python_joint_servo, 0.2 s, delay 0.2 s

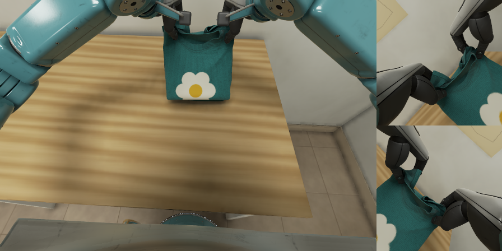R joints 82 28 -58 110 37 -88 55, 590 -75 1007, 23 7 -97, 95 18 24, 3, tips 16 38 124, 22 57 126, 3 56 126. L joints 83 25 -59 109 35 -89 55, 591 57 1008, 24 -7 -97, -95 19 -25, 2, tips 17 -41 123, 21 -58 126, 4 -58 125. Torso joints 230. Base. Camera 168 3 1267, 51 2 -86, 5 -100 0
right.servo_j([1.434, 0.482, -1.017, 1.926, 0.638, -1.544, 0.964])
right.gripper.move(0.003)
right.move_thumb(0.016, 0.038, 0.124)
right.move_index(0.022, 0.057, 0.126)
right.move_middle(0.003, 0.056, 0.126)
left.servo_j([1.441, 0.433, -1.029, 1.900, 0.614, -1.545, 0.963])
left.gripper.move(0.002)
left.move_thumb(0.017, -0.041, 0.123)
left.move_index(0.021, -0.058, 0.126)
left.move_middle(0.004, -0.058, 0.125)
torso.move(0.230)
base.move(0.000, 0.000, 0.000)

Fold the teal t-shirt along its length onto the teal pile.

right.servo_j([1.430, 0.449, -1.022, 1.779, 0.649, -1.465, 0.896])
right.gripper.move(0.000)
right.move_thumb(0.020, 0.076, 0.103)
right.move_index(0.019, 0.030, 0.112)
right.move_middle(0.005, 0.041, 0.118)
left.servo_j([1.437, 0.399, -1.030, 1.751, 0.630, -1.465, 0.896])
left.gripper.move(0.000)
left.move_thumb(0.020, -0.075, 0.103)
left.move_index(0.019, -0.030, 0.112)
left.move_middle(0.005, -0.044, 0.118)
